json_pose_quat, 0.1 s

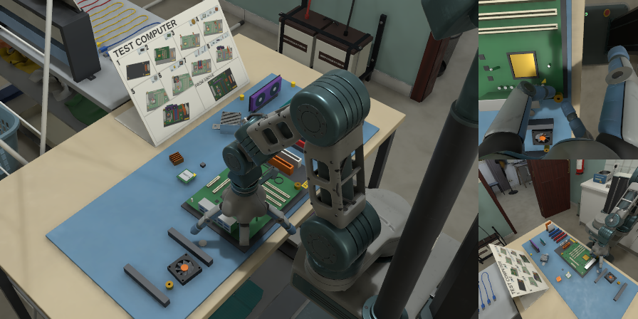R 312 157 57, -1 1 -100, -67 74 2, 22, tips 0 -21 157, 114 0 146, 0 21 157, -116 0 145. Base. Camera -167 724 1070, 46 -52 -72, -75 -66 1
{"arm": {"position": [0.312, 0.157, 0.057], "rotation": [0.004, 0.358, -0.934, -0.009], "gripper": 0.022, "thumb": [0.000, -0.021, 0.157], "index": [0.114, 0.000, 0.146], "middle": [0.000, 0.021, 0.157], "ring": [-0.116, 0.000, 0.145]}, "base": [0.000, 0.000, 0.000]}

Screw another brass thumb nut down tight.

{"arm": {"position": [0.312, 0.157, 0.078], "gripper": 0.023, "thumb": [0.000, -0.020, 0.157], "index": [0.122, 0.000, 0.140], "ring": [-0.123, 0.000, 0.139]}}
